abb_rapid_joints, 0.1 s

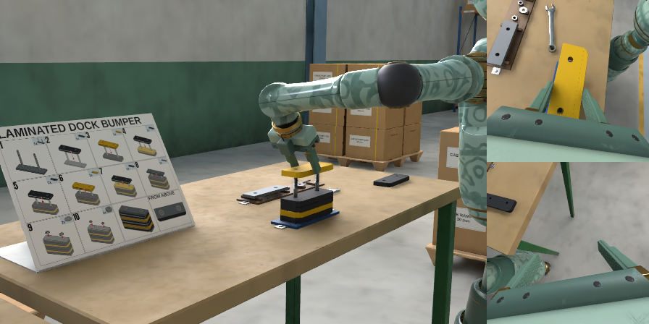R joints -28 70 44 107 -108 87 -64, 408 -482 147, 44 37 -82, 64 -77 0, 110. L joints 99 99 -99 96 -85 97 -121, 344 482 137, 8 -56 -82, -99 -13 -1, 54. Torso joints 325. Base. Camera -618 1566 403, 73 -66 -17, -67 -74 0
T_ROB_R: MoveAbsJ [-28.2,69.7,44.2,106.8,-108.0,87.2,-64.2], vmax, fine, tool0;
T_ROB_R: g_MoveTo 110.0;
T_ROB_L: MoveAbsJ [98.7,99.4,-99.4,96.1,-85.2,96.5,-120.6], vmax, fine, tool0;
T_ROB_L: g_MoveTo 54.1;
Set_torso [325.5];
Set_base [0.0,0.0,0.0];

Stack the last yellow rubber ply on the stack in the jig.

T_ROB_L: MoveAbsJ [98.5,99.4,-99.6,95.9,-85.0,96.3,-120.9], vmax, fine, tool0;
T_ROB_L: g_MoveTo 47.7;
Set_base [-0.2,-0.2,0.0];
